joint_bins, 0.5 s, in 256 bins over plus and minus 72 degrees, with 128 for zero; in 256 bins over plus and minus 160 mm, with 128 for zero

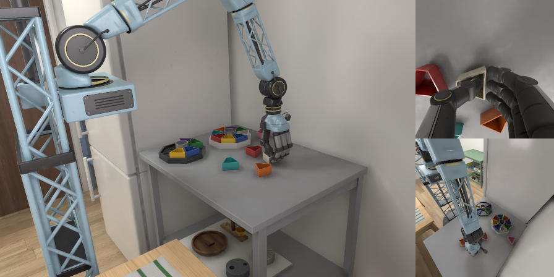R joints 6 60 -4 99 1 21 74, 715 -113 35, 0 -5 -100, 13 -99 5, 8, tips 0 -18 176, 30 12 178, 0 14 178, -30 14 178. Torso joints 672. Camera -128 -1081 579, 46 82 -34, 86 -50 -6

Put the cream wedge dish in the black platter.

128 126 128 129 128 129 128 0 128 133 127 128 125 128 128 125 128 128 124 128 128
